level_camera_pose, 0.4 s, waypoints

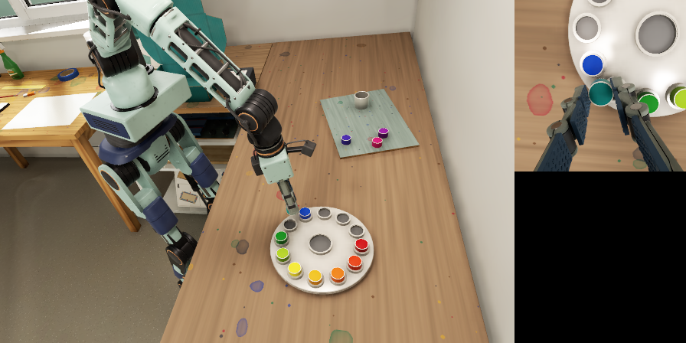R -25 656 594, 15 99 2, 11 0 -99, 28. Base. Camera 745, -11 67 73, 99 17 0
R494664398515599502511500401028 B500500500

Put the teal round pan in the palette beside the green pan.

R491669394514599501512499401019
